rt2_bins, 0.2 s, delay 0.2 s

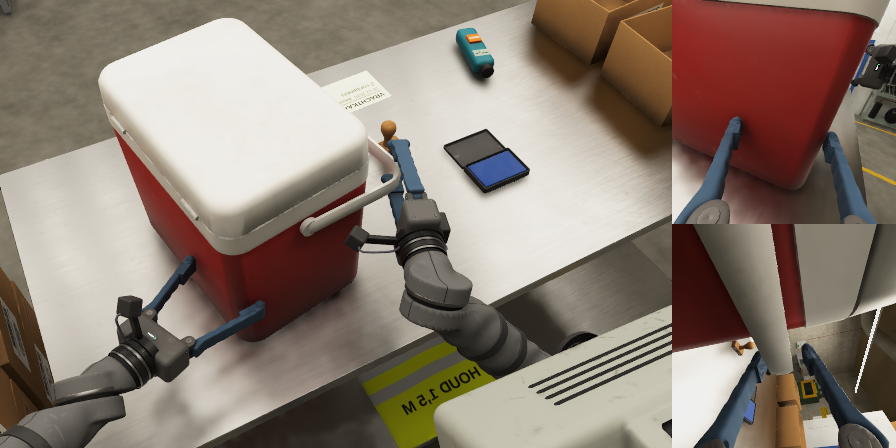R 598 -116 1099, 98 -22 -5, 3 -9 100, 56. L 546 187 993, 55 -82 -17, -83 -55 0, 124. Camera -25 222 1822, 59 -22 -78, -35 -94 0

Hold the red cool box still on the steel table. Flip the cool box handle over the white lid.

0 106 133 131 128 128 128 141 121 135 128 128 128 128 0
